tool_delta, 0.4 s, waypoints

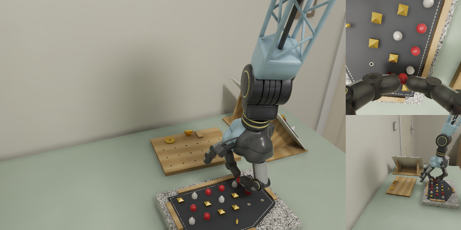R 166 563 627, -6 99 11, -50 -13 85, 7, tips 0 -17 158, 30 95 176, 0 14 160, -30 95 176. Camera 640, 0 52 86, 100 0 0

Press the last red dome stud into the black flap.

R508451499500498517493t500508495i500500499m500488494r500500500
